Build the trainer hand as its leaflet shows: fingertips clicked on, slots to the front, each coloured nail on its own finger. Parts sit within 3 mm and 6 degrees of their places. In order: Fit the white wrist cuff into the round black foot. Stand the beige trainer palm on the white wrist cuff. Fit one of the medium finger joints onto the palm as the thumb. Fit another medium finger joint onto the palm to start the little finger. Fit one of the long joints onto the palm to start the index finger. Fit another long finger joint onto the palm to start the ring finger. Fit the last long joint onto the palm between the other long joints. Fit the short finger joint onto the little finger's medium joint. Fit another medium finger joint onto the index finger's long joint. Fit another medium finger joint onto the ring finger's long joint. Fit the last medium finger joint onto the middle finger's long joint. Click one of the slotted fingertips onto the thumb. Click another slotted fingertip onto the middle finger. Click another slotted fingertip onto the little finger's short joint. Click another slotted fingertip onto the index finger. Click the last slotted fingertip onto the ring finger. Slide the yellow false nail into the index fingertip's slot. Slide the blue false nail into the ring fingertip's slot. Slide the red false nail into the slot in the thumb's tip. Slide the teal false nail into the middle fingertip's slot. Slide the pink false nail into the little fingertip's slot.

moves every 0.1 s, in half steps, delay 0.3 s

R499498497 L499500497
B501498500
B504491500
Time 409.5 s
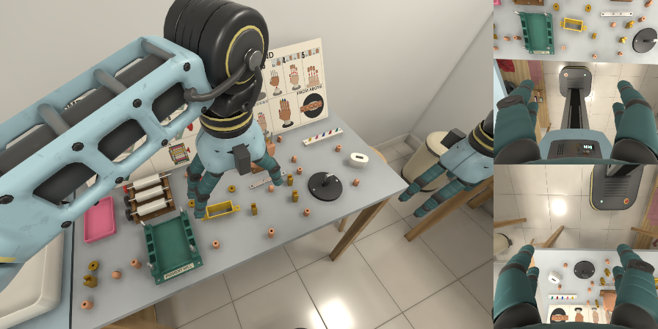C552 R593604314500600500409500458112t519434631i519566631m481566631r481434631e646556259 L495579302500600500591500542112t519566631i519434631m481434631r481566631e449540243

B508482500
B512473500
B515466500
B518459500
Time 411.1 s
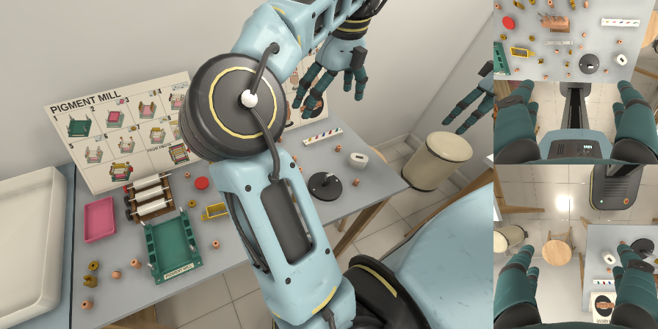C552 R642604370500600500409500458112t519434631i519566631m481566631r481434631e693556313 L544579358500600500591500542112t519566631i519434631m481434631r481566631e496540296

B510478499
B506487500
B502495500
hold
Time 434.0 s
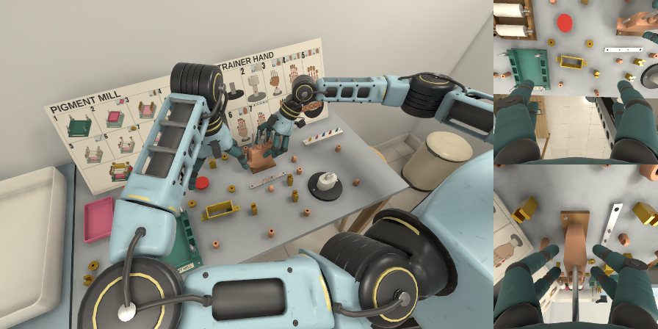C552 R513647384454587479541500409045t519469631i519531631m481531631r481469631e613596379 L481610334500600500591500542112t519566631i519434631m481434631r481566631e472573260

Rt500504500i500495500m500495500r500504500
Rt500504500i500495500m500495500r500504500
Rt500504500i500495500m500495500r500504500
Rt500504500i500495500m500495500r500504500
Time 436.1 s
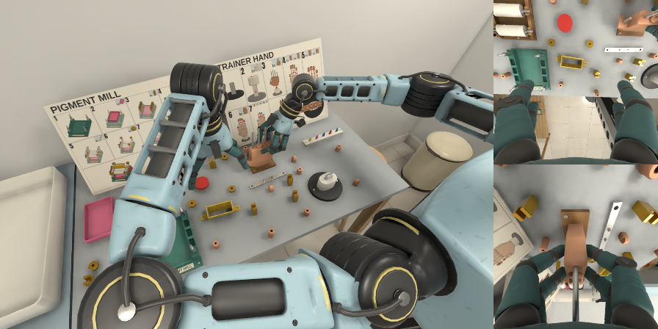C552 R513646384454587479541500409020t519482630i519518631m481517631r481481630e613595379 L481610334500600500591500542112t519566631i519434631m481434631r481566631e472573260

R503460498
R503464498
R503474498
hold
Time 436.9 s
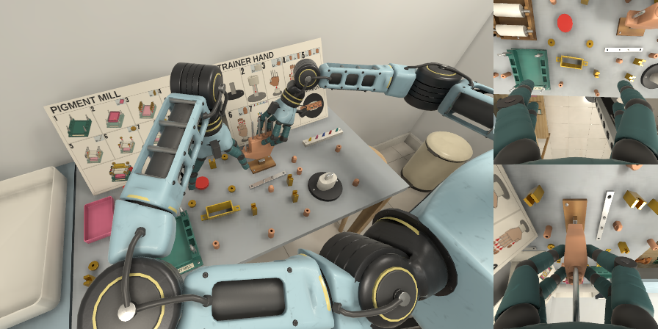C552 R513636384454587480541500409020t519482630i519518631m481517631r481481630e614590380 L481610334500600500591500542112t519566631i519434631m481434631r481566631e472573260

R538492483
R568488470
R592484458
R610482449498498501500
R621480443
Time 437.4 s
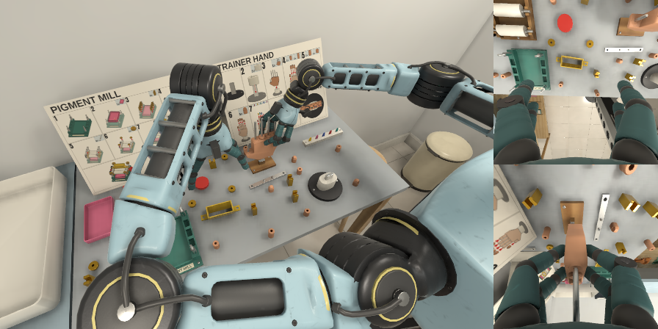C552 R516635382454587480540500409020t519482630i519518631m481517631r481481630e616590382 L481610334500600500591500542112t519566631i519434631m481434631r481566631e472573260

R626480440
R627480438499496498500
R627480438
R624480441
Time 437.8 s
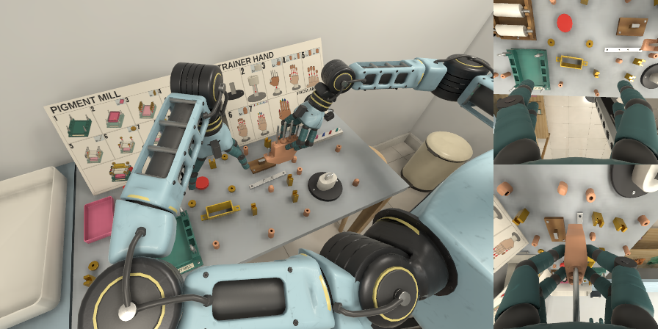C552 R533633375453586480540501409019t519482630i519518631m481517631r481481630e633589387 L481610334500600500591500542112t519566631i519434631m481434631r481566631e472573260

R613482447
R598486453
R572498466
R548506477
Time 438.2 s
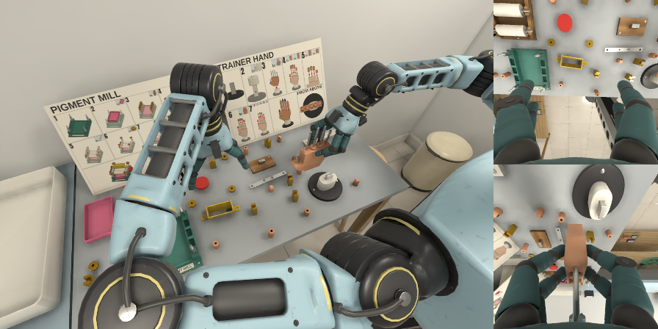C552 R552629365454586480541501409019t519482630i519518631m481517631r481481630e651588388 L481610334500600500591500542112t519566631i519434631m481434631r481566631e472573260

R526508487
Re509494498
hold
hold
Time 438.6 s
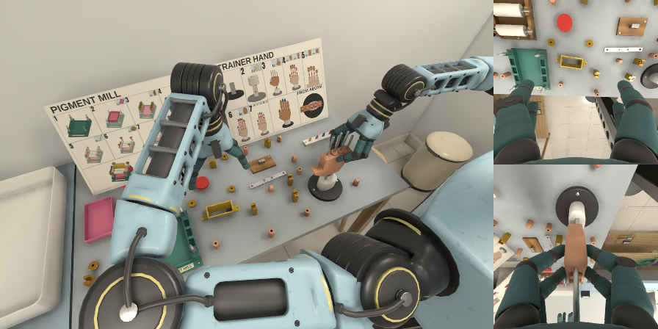C552 R564629360454586479542500409019t519482630i519518631m481517631r481481630e663587386 L481610334500600500591500542112t519566631i519434631m481434631r481566631e472573260

hold
hold
R502508499498498501500
R502514499
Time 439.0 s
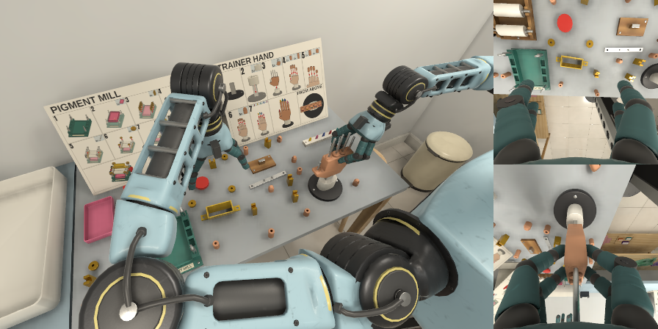C552 R564630360455587479542500409019t519482630i519518631m481517631r481481630e665587386 L481610334500600500591500542112t519566631i519434631m481434631r481566631e472573260

R503518500
R503516500500498500500
R504512499
R503506498
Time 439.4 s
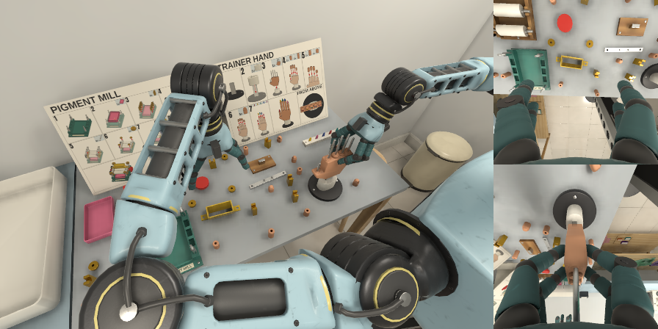C552 R564631360455586478543499410019t519482630i519518631m481517631r481481630e665587386 L481610334500600500591500542112t519566631i519434631m481434631r481566631e472573260

Rt500519492i500469483
hold
hold
R503506500
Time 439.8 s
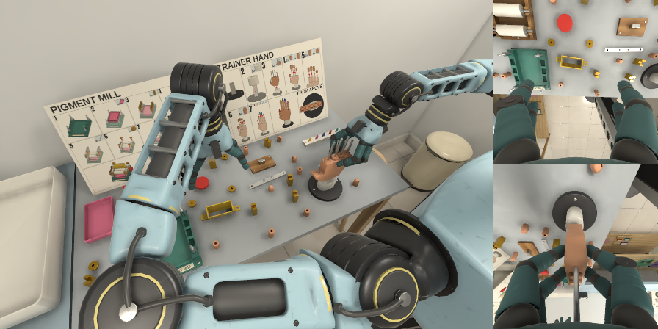C552 R564633360455586478543499410020t519482630i519518631m481517631r481481630e665588386 L481610334500600500591500542112t519566631i519434631m481434631r481566631e472573260

R502514499
R503520498
R503520498t500514495i500476489m500477489r500523490
R504514499t500505498i500491497m500492497r500508497
Rt500499500i500501500m500501500r500499500
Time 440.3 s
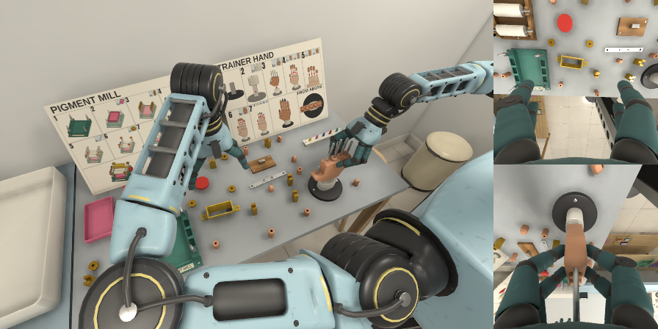C552 R564635360455586478543499410019t519482630i519518631m481517631r481481630e665589386 L481610334500600500591500542112t519566631i519434631m481434631r481566631e472573260

Rt500497500i500503500m500503500r500497500
Rt500496500i500505500m500505500r500495500
Rt500490500i500511500m500512500r500489500
R502500499m500510500r500491500
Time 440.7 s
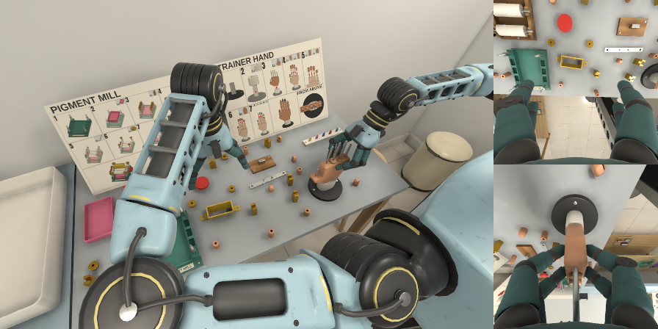C552 R564637360455586478543499410023t519480630i519519631m481519631r481479630e665590386 L481610334500600500591500542112t519566631i519434631m481434631r481566631e472573260

Ri500506500r500495500
hold
hold
R502496499
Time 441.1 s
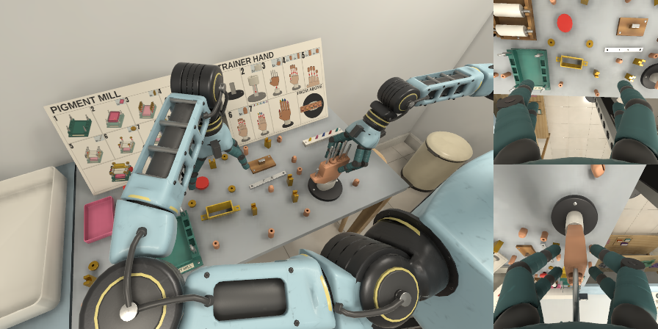C552 R565637360455586478543499410040t519472631i519528631m481528631r481471631e665590386 L481610334500600500591500542112t519566631i519434631m481434631r481566631e472573260

R502480499
R502456499
R502422499
R503390500
R504370502500498500500
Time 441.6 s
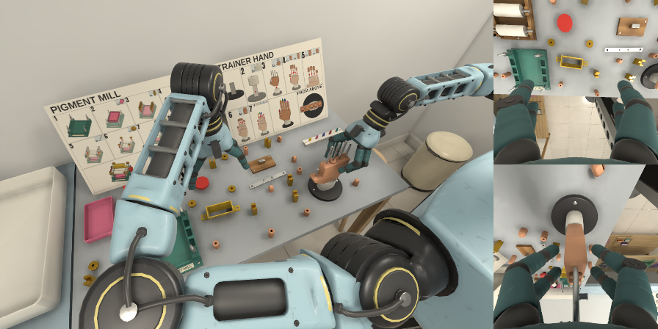C552 R564637360455586478543499410044t519470630i519530631m481530631r481470631e665590386 L481610334500600500591500542112t519566631i519434631m481434631r481566631e472573260

R506366508502492499500t500505500i500495500m500495500r500504500
R511402527505474493500t500509500
R518448549507456487500t500504500i500495500r500504500
R522500567510442484500t500504500i500495500m500495500r500504500
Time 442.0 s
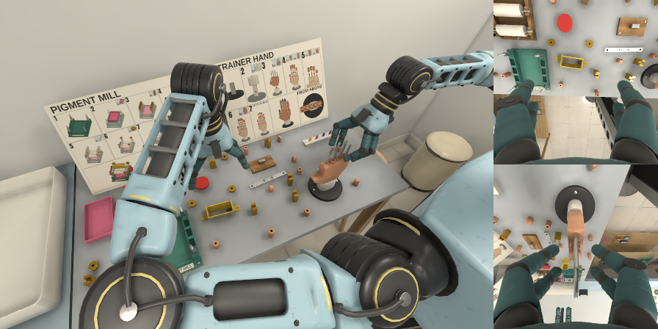C552 R565622360455587478543500410044t519470630i519530631m481530631r481470631e664584386 L481610334500600500591500542112t519566631i519434631m481434631r481566631e472573260

R525538574512436483500t500503500i500496500m500495500r500504500
R526566576516432485500i500497500r500504500
R526582576519432485500t500501500i500497499r500502500e469522506
R526592576520432487500t500507498i500487496m500488496r500512497e471518505
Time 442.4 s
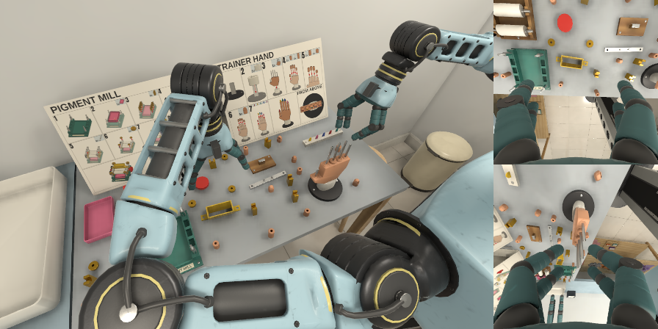C552 R567610367464590474560500420032t519476631i519524631m481525631r481474631e660580387 L481610334500600500591500542112t519566631i519434631m481434631r481566631e472573260

R528596575521434488500t500502500i500495499m500496499r500504500e475518504
R529596576523434490500t500507498i500488496m500488496r500512496e478522502
R529596576525432493500t500496502i500506502m500505502r500496502
R529596576526432495500
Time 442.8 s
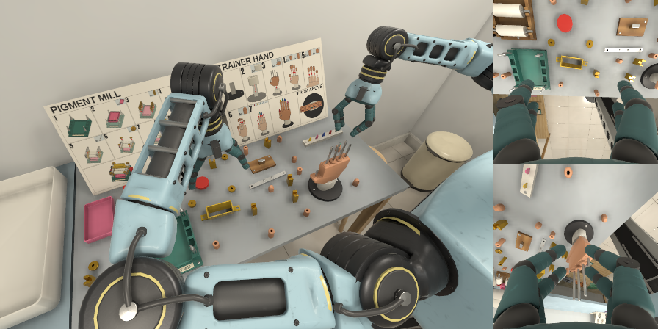C552 R571622379482594472585500447022t519480630i519519630m481520630r481479630e656583388 L481610334500600500591500542112t519566631i519434631m481434631r481566631e472573260

R530596573526434497500
R526592566524440499500
R523588556520450500500
R517574538514466502500
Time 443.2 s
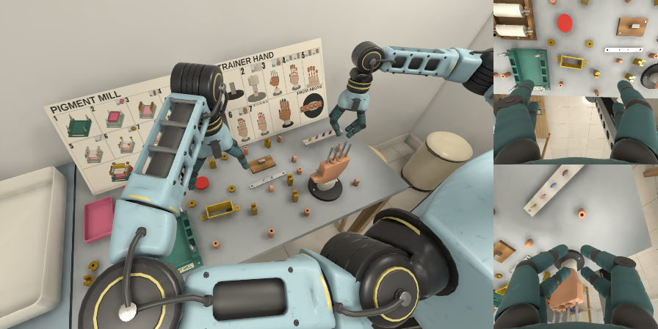C552 R575637392496598479598500482020t519481631i519516630m481517630r481483630e653587388 L481610334500600500591500542112t519566631i519434631m481434631r481566631e472573260

R512558521508480501500i500501500
R507536509
R504518502
hold
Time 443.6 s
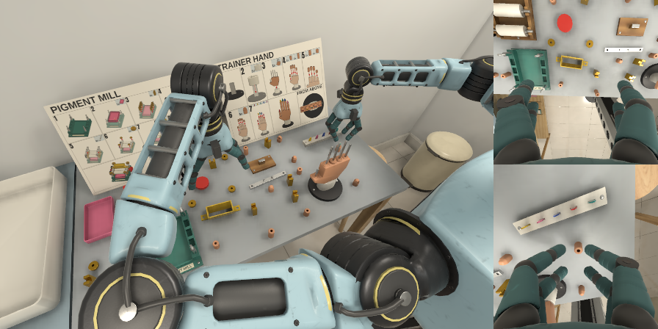C552 R578651401501599489599500511025t519479632i519520631m481520631r481480631e652591388 L481610334500600500591500542112t519566631i519434631m481434631r481566631e472573260

hold
hold
hold
hold
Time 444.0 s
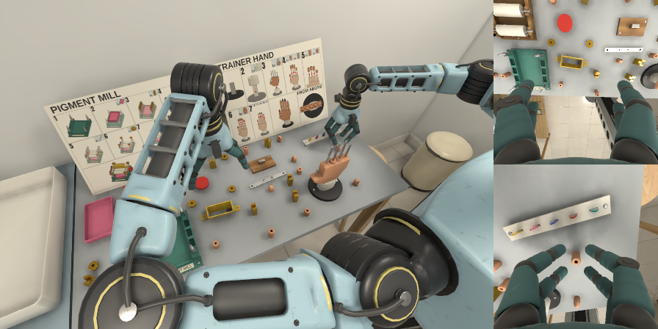C552 R579656403501600491599500515026t519479632i519521631m481520631r481479631e652593388 L481610334500600500591500542112t519566631i519434631m481434631r481566631e472573260

hold
R500500500
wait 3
R504510499
R504520499502500499500
R504530499
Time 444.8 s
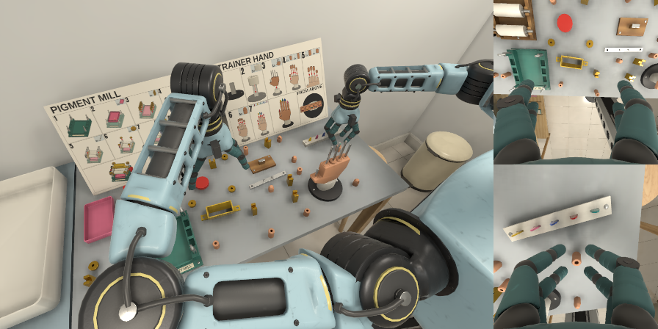C552 R579656403501600491599500515026t519479632i519521631m481520631r481479631e652593388 L481610334500600500591500542112t519566631i519434631m481434631r481566631e472573260

R504532499
R503530500
R504526499
R502516499
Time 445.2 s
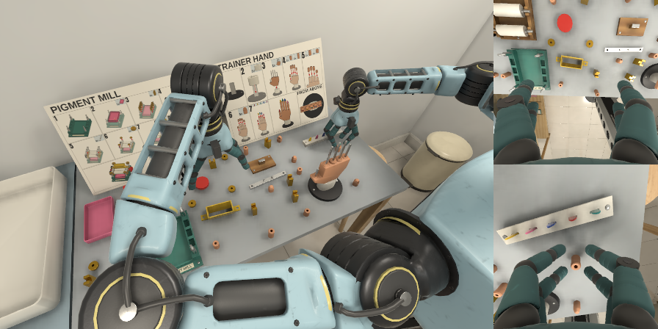C552 R579659403502600491599500515026t519479632i519521631m481520631r481479631e652594388 L481610334500600500591500542112t519566631i519434631m481434631r481566631e472573260

R502508499
hold
Rt500506500i500495500m500495500r500506500
hold
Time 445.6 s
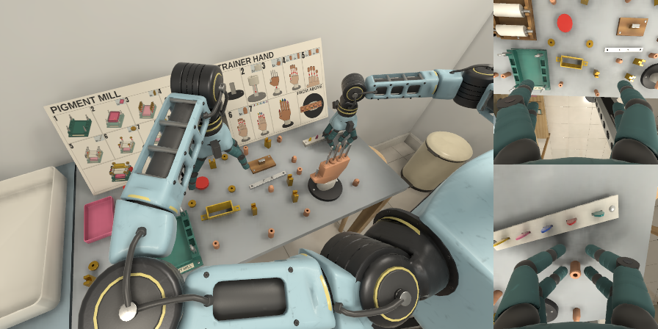C552 R579663403502600492599500515026t519479632i519521631m481520631r481479631e652596388 L481610334500600500591500542112t519566631i519434631m481434631r481566631e472573260

Rt500506500m500495500
Rt500506500i500495500m500495500r500506500
Rt500506500i500495500m500495500r500506500
Rt500506500i500495500m500501500r500501500
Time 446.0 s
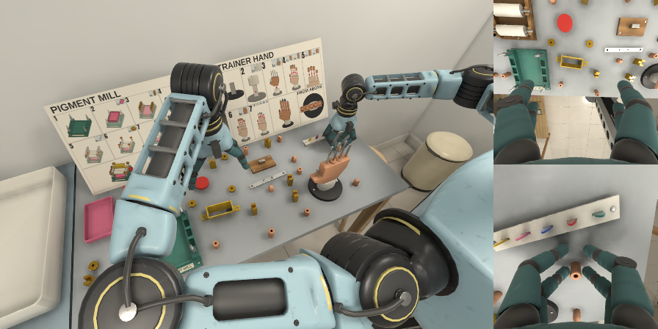C552 R579664403502600492599500515019t519483632i519518631m481517631r481483631e651596388 L481610334500600500591500542112t519566631i519434631m481434631r481566631e472573260

Rt500506499i500495500m500500499r500500499
Rt500506499i500495500m500500499
Ri500495500
Ri500495500
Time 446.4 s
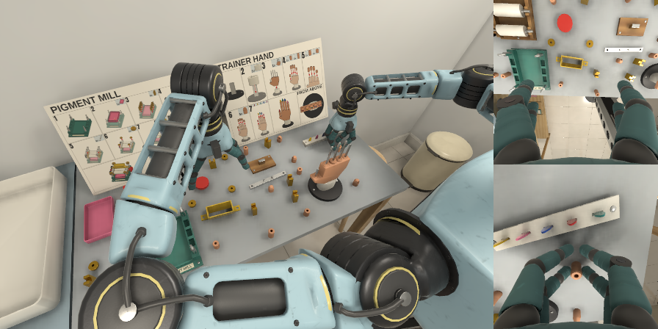C552 R579663403502600492599500515005t519491632i519512631m481516632r481485632e651596388 L481610334500600500591500542112t519566631i519434631m481434631r481566631e472573260

Rt499500500i500499500m500499500r500502500
Rt499503498i500495497m500494498r500506498
hold
Rt500503499
Ri500496498
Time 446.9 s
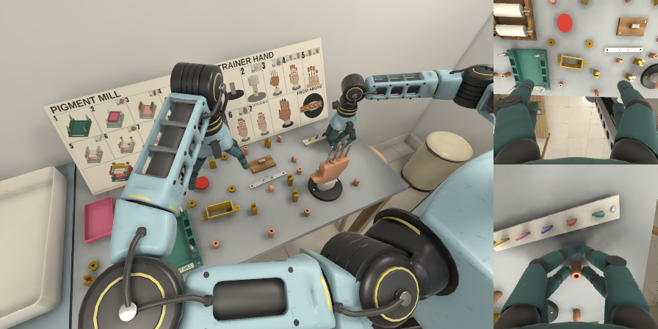C552 R579664403502600492599500515000t519494631i519508632m481517631r481485631e651596388 L481610334500600500591500542112t519566631i519434631m481434631r481566631e472573260

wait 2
R502482499
R502466499
R502456499
R503458498
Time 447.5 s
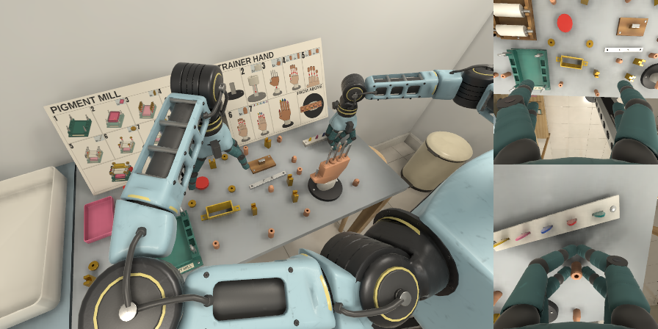C552 R579663403502600492599500515000t518495631i519508631m481516631r481486631e651596388 L481610334500600500591500542112t519566631i519434631m481434631r481566631e472573260

R503472498
R502484499t500502499
Ri500496499
hold
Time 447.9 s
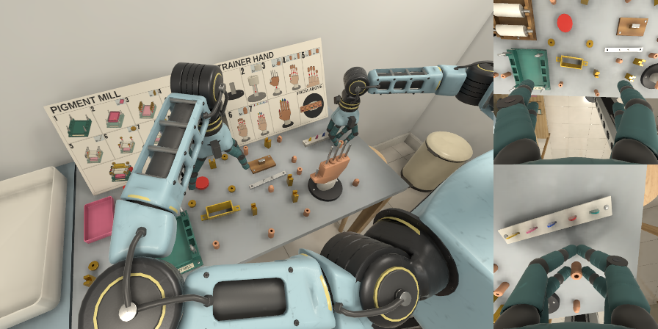C552 R579657403501600492599500515000t518495631i519508631m481516631r481486631e652594388 L481610334500600500591500542112t519566631i519434631m481434631r481566631e472573260

hold
R497486490500492500500i500496498
R490472480500482500500
R476450463500464500500
R468432449500450500500
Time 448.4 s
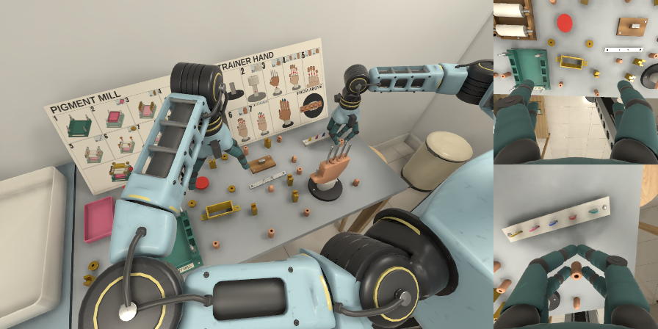C552 R579656403502600492599500515000t518495631i519508631m481516631r481486631e652593388 L481610334500600500591500542112t519566631i519434631m481434631r481566631e472573260

R460418440500440500500
R455410433500436500500t500501499
R454408432500432500500
R456408431500432500500
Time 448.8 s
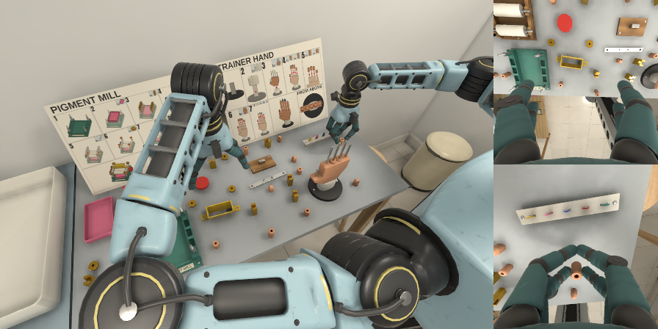C552 R576650398503600492595500531000t518495631i519508631m481516631r481486631e650591388 L481610334500600500591500542112t519566631i519434631m481434631r481566631e472573260

R456408431500432500500t500502499
R456406431499432498500
R456406431499432498500e438442485
R456410431500432500500e438430480
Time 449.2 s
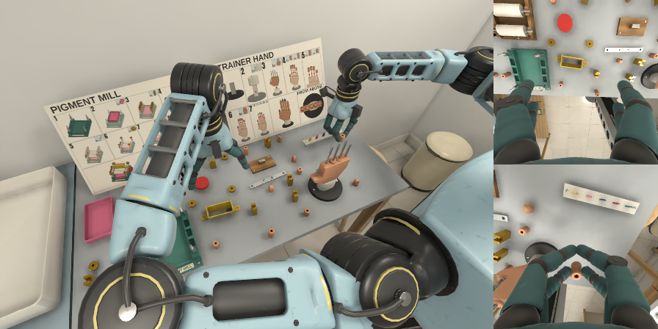C552 R568635388505600494577499563000t518495630i519508630m481516631r481486631e642585389 L481610334500600500591500542112t519566631i519434631m481434631r481566631e472573260

R456412431498432501500e443420473
R456416431498432501500e444422468
R459428431498432501500e443436466
R459444431500432500500e445442462
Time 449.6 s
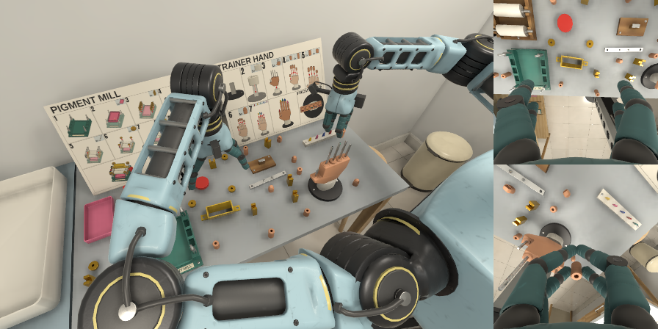C552 R561620377508600497548499588000t518495630i519508630m481516631r481486631e632576387 L481610334500600500591500542112t519566631i519434631m481434631r481566631e472573260

R457464432500432500500e443460463
R456482431500432500500
R456504431498432501500
R459526435498436501500
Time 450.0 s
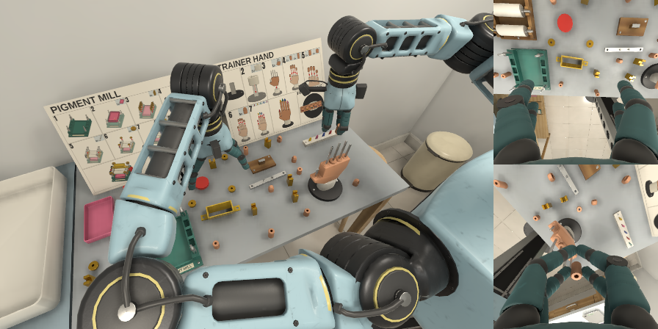C552 R553608366508600500511499599000t518495630i519508630m481516631r481486631e623564381 L481610334500600500591500542112t519566631i519434631m481434631r481566631e472572260

R471556449498452501500
R483582468500468500500
R494596482
R499594493
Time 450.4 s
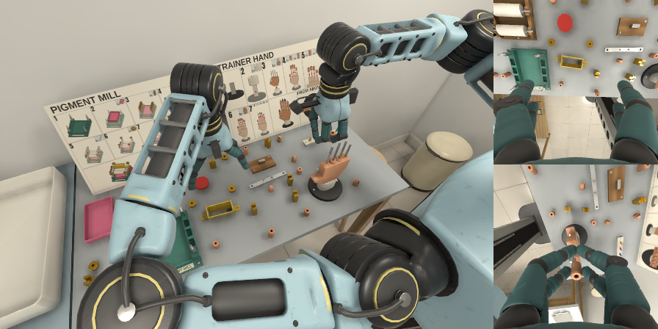C552 R546607355508600503474499596000t518495630i519508630m481516631r481486631e614562376 L481610334500600500591500542112t519566631i519434631m481434631r481566631e472572260

R502578496500498503500
R503558498
R503534498
hold
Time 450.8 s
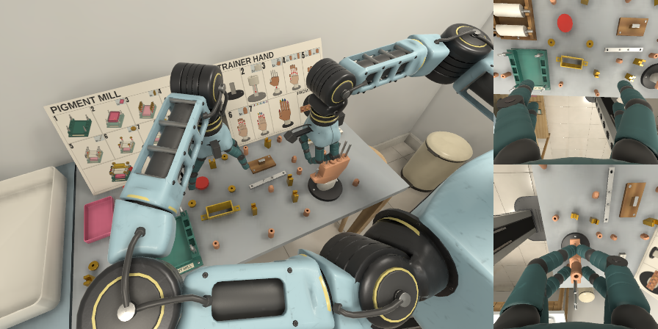C552 R543621351508600504461499592000t518495630i519508630m481516631r481486631e610568376 L481610334500600500591500542112t519566631i519434631m481434631r481566631e472572260

hold
hold
hold
R503506498
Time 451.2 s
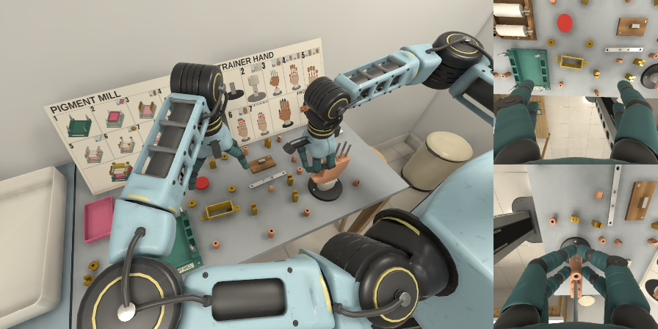C552 R543629351507600504460499592000t518495630i519508630m481516631r481486631e610572377 L481610334500600500591500542112t519566631i519434631m481434631r481566631e472572260

R502512496500498500500
R502516496
R503514498
hold
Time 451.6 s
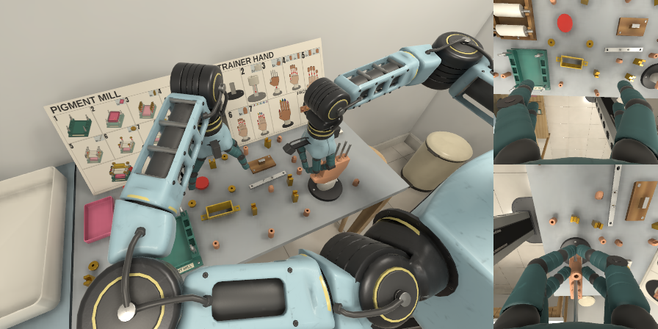C552 R543629351507600504460499592000t518495630i519508630m481516631r481486631e610572377 L481610334500600500591500542112t519566631i519434631m481434631r481566631e472572260

R504504499
Ri500497499
hold
hold
